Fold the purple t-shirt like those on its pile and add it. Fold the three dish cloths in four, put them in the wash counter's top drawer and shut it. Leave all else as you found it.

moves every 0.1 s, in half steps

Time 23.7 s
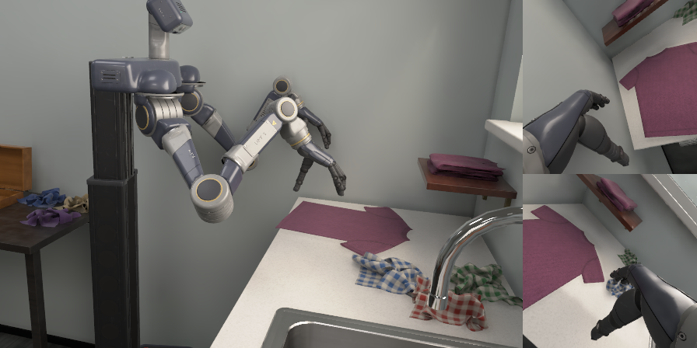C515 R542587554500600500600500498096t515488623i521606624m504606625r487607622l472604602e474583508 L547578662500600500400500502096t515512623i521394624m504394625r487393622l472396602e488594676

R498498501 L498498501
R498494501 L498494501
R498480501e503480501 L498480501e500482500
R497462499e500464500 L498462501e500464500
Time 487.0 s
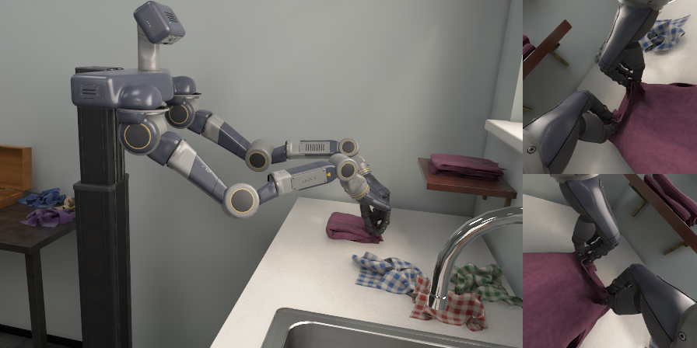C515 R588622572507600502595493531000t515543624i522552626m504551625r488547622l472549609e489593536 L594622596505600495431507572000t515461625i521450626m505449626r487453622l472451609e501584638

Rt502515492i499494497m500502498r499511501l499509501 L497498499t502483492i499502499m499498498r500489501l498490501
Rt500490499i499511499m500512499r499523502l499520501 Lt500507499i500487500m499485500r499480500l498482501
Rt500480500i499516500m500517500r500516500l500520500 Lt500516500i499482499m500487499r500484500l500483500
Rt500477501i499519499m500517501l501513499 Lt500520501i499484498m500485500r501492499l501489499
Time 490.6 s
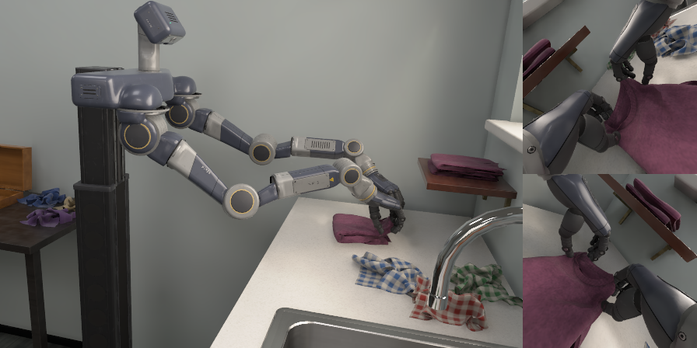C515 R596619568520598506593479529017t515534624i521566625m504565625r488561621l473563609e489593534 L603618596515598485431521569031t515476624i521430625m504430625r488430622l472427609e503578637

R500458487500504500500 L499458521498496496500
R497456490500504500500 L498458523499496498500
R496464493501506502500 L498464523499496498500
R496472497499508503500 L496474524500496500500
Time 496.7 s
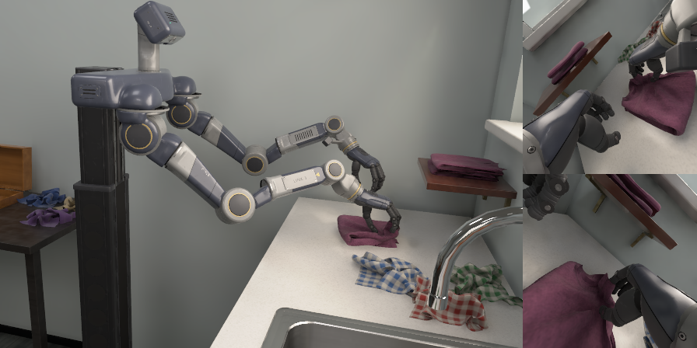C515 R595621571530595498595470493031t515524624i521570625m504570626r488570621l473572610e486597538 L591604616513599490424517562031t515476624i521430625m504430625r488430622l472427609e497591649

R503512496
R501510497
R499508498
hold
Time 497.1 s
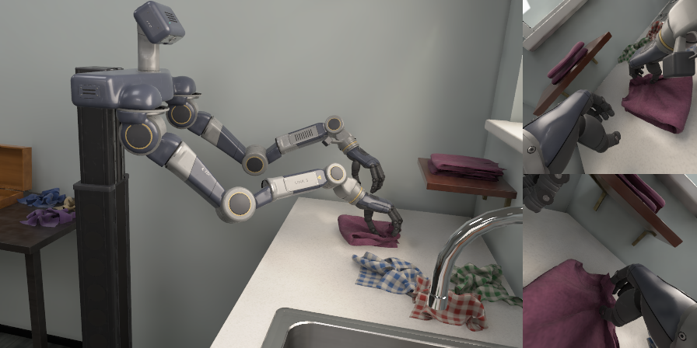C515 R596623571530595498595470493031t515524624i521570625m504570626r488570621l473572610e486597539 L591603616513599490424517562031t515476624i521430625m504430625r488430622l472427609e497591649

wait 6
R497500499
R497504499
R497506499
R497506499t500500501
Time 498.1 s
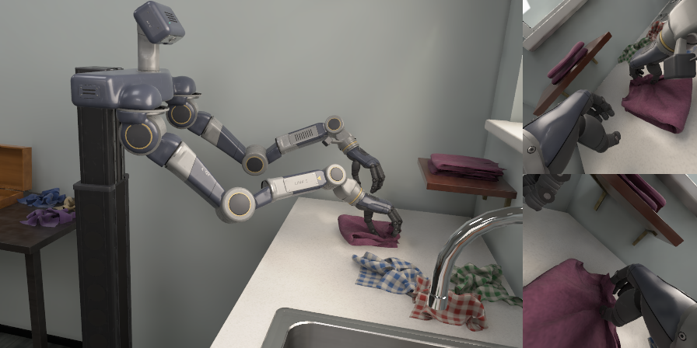C515 R596624571530595498595469493031t515524624i521570625m504570626r488570621l473572610e486597539 L591603616513599490424517562031t515476624i521430625m504430625r488430622l472427609e497591649

R499506498
R499508498
hold
hold
R496508497t501498500
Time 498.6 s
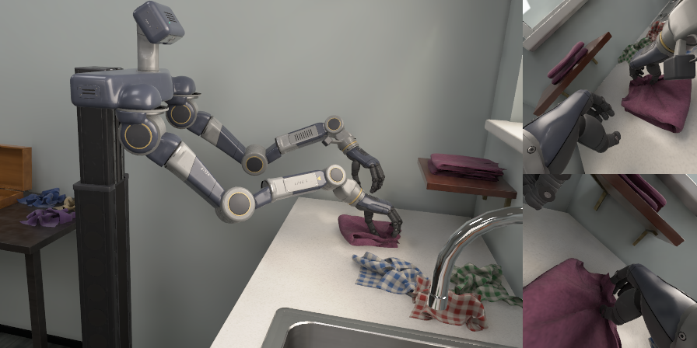C515 R596624571531595498595469493030t515525625i521570625m504570626r488570621l473572610e486597539 L591603616513599490424517562031t515476624i521430625m504430625r488430622l472427609e497591649

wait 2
R499508498t501497500
hold
Rt501497500
hold
R499506498499500498500t501487500i500509500m500509499r500509500l500509500
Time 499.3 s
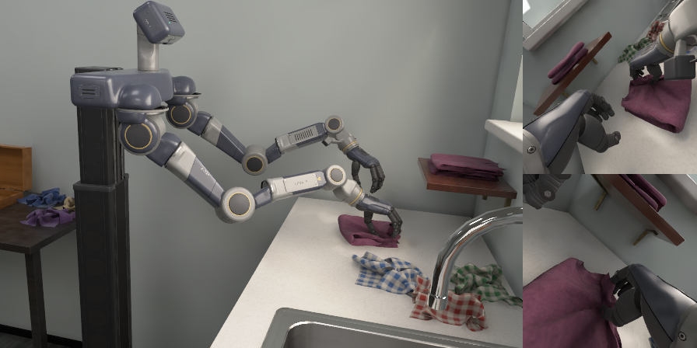C515 R596624571531595498595469493030t515525624i521570625m504570626r488570621l473572610e486597539 L591603616513599490424517562031t515476624i521430625m504430625r488430622l472427609e497591649

R499504498500500496500t501476500i500517500m500517499r500514501l500517500
R501504497500500496500t501465498i500523500m500519500r500521501l499522497
R501504497500502496500t501463497i500518500m500519500r500518500l500515496
R499508498499502494500t501466495r500513499
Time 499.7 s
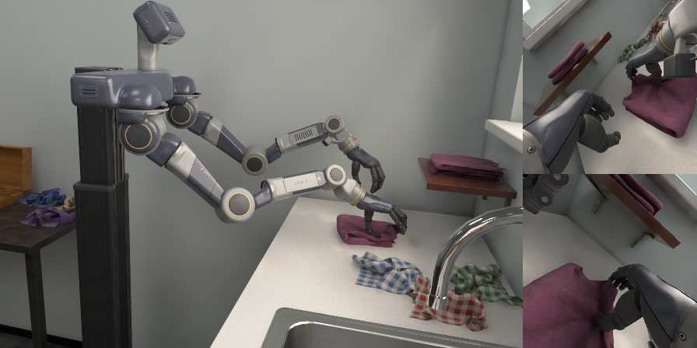C515 R598622571534594498594466493076t516501625i521593625m504591626r488592622l472594607e486597539 L591603616513599490424517562031t515476624i521430625m504430625r488430622l472427609e497591649

R499514498t501475494
R498516496498500496500
R500516496499500494500t501490496
R500514496498500492500t501496498
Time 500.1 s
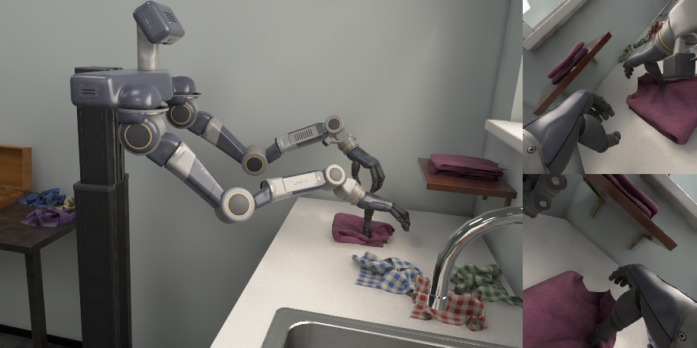C515 R599621571537593498593463493096t516482621i521596625m504597625r488598621l472597606e485598539 L591603616513599490424517562031t515476624i521430625m504430625r488430622l472427609e497591649

R498514496498500492500t501501500
R500514496498502492500t500505501
R502512495498502492500t501508502
R503512496497500490500t501511503
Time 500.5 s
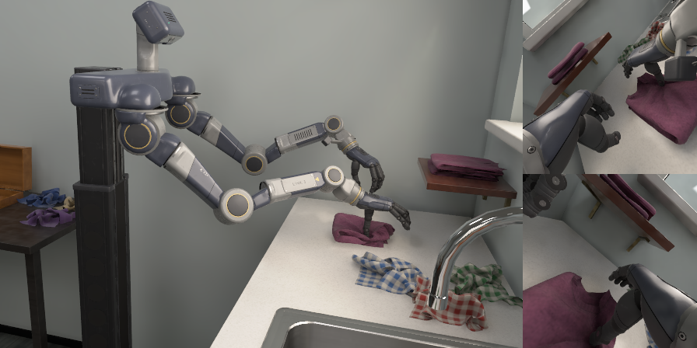C515 R599621571540592497591460493096t515482620i521596625m504597625r488598621l472597606e485598538 L590603616514599490424517562031t515476624i521430625m504430625r488430622l472427609e497591649

R505512496499500489500t502512503
R504510494499502489500t502512502
R504510494t500510501
R505508496498500492500t499507501
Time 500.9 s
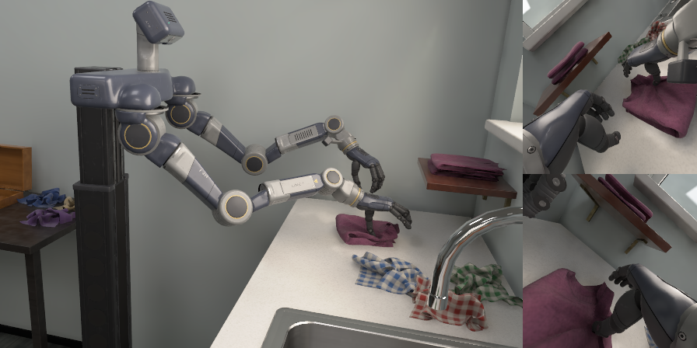C515 R600621571544590497590456493085t517497623i521596625m504597625r488598621l472597606e484599538 L591603616513599490424517562031t515476624i521430625m504430625r488430622l472427609e497591649

R503506496497500490500
R503504496499500489500t499501501
R503502496500500491500t499499501
Rt499497500
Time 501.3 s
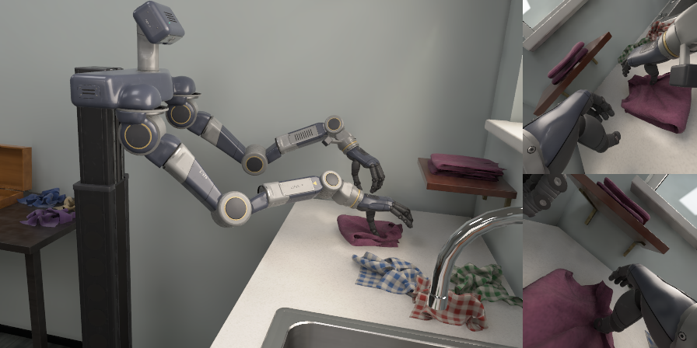C515 R601620571549587497587451494081t516501624i521596625m504597625r488598621l472597606e483600538 L591603616514599490424517562031t515476624i521430625m504430625r488430622l472427609e497591649

Rt499497500
Rt499497500
Rt499497500
Rt499496499
R500502496t500507500i500491500m500491500r500491500l500494502 L493498504
R500494496t500510500i500488500m500488500r500488500l500491503 L481496511501498502500
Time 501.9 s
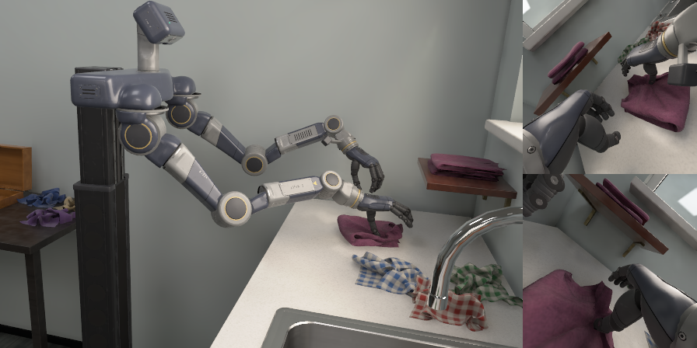C515 R602620570549587497587451494074t515503625i521591625m504592625r488592621l473593607e483600538 L590603617513599490424517562031t515476624i521430625m504430625r488430622l472427609e497591649

R498482496t500510500i500489500m500488500r500488500l500492503 L466492521
R497464499t500509500i500496500m500498500r500495500l500495501 L449488532502498504500
R497454499500500500500t499500500i500498500m500498500r500497500l500496500 L435488536503498505500
R498452501500500509500t500506500i500495500m500497500r500494500l500493500 L429492537505498506500
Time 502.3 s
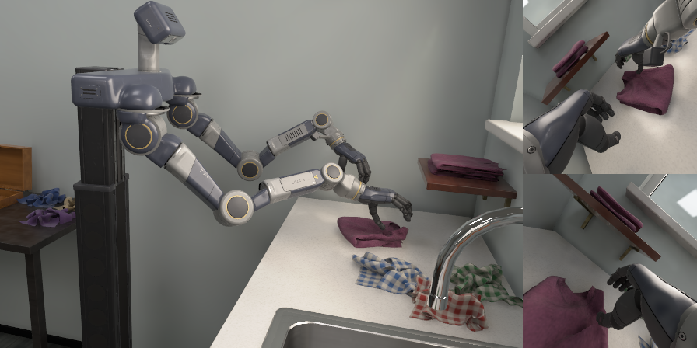C515 R602613570548588497587452493059t515511625i521584625m504585625r488584621l473585609e485599538 L578601624511599491422514561031t515476624i521430625m504430625r488430622l472427609e492597653

R497456504500502518500t501518497i500488499m500492499l500494500 L430496534506498508500
R499456507501500524500t500504500i500497500m500499500r500497500l500497500 L431498532507498510500
R498460510502500528500t500493500i500505500r500504500l500504500 L429500528507498510500
R495460516503500530500l500504500 L426500527508498512500
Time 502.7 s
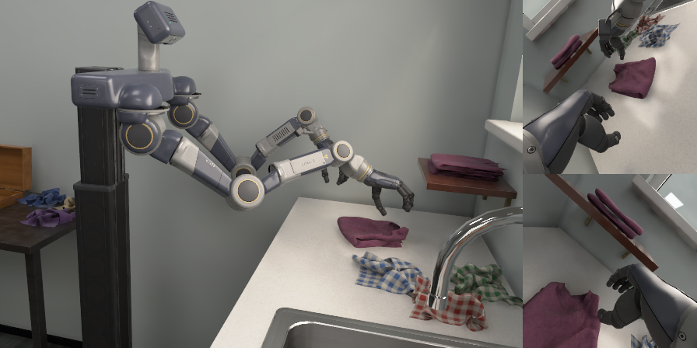C515 R601604572531595497595469493052t515515624i521581625m504583625r488582622l472584609e491589541 L563601631505600497420506560031t515476624i521430625m504430625r488430622l472427609e486603656

R493464517502500526500i500504500l500503500 L435498523507496510500
R495472512501500520500 L452498515505498506500
R495484504501500511500 L470500508503500505500
R496494502500500504500 L487500502502500504500
